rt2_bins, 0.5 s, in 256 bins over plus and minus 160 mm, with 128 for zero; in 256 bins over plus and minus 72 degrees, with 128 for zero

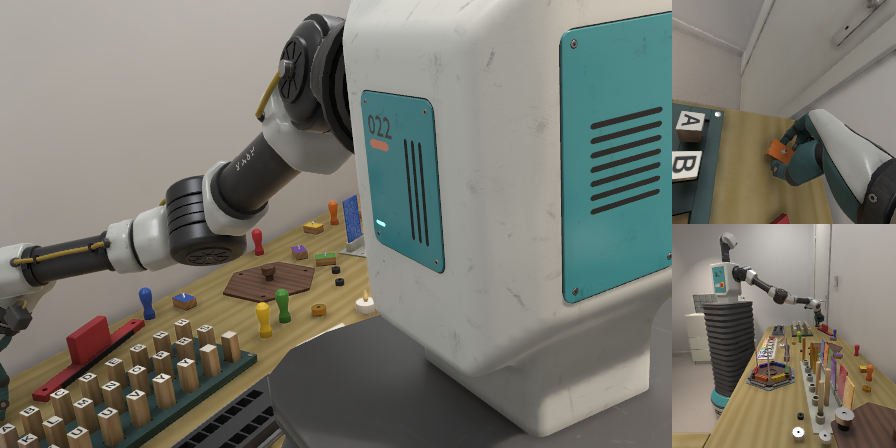R 422 -652 19, 0 0 -100, 100 -1 0, 16, tips 15 25 124, 15 68 126, 7 44 74, -10 40 66, -21 39 60. Base. Camera 292 363 546, -40 -86 -32, -89 44 -10

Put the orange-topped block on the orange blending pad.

0 128 128 128 128 128 128 255 129 137 126 130 117 125 128 128 126 128 128 126 129 129 126 128 128 128
